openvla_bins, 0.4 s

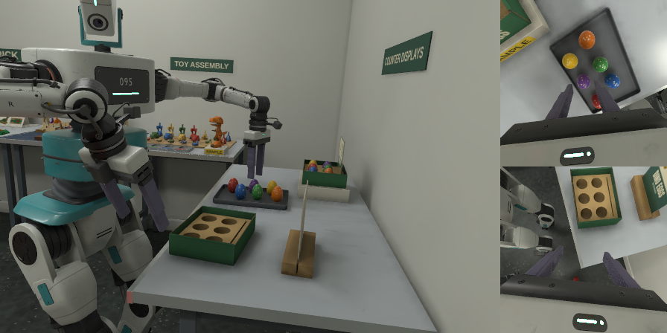R -219 102 708, 16 80 57, 86 16 -48, 100. L 19 28 1316, -6 97 23, -49 18 -85, 54. Base. Camera 1200, 5 -97 -24

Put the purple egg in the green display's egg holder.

128 128 128 128 128 128 199 127 152 134 128 128 128 69 128 128 128
